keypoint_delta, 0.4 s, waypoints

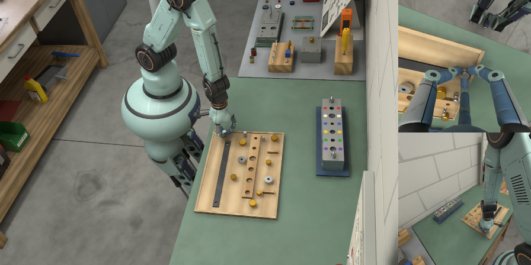R -106 1238 1147, -1 100 0, 43 0 90, 14, tips 0 -15 147, 13 8 147, -13 8 147. Base. Camera 1270, -12 72 68, 99 16 0

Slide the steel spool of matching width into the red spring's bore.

R515491501506501513493501487t500512494i485492491m515491491 B500500500
